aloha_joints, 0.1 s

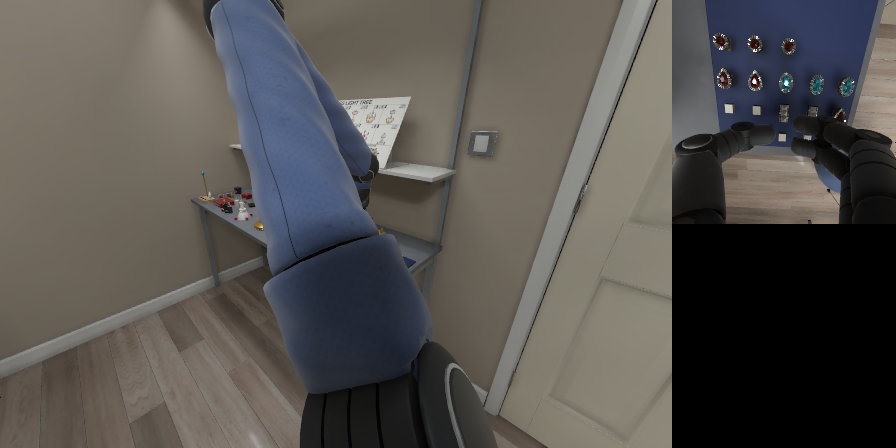R joints 144 26 98 113 38 29 -34, 256 -862 807, 0 0 -100, -90 44 0, 18, tips 0 -21 158, 15 19 160, -15 19 160. Torso joints 431. Base. Head -72 22. Camera 82 -96 1284, 28 -88 -39, -95 -31 0
[2.512, 0.452, 1.703, 1.979, 0.663, 0.513, -0.600, 0.12, 0.000, -0.021, 0.158, 0.015, 0.019, 0.160, -0.015, 0.019, 0.160, 0.431, 0.000, 0.000, 0.000, -1.259, 0.390]

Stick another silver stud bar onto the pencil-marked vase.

[2.503, 0.469, 1.710, 1.972, 0.662, 0.501, -0.601, 0.12, 0.000, -0.021, 0.158, 0.015, 0.020, 0.160, -0.015, 0.020, 0.160, 0.431, 0.000, 0.000, 0.000, -1.258, 0.390]
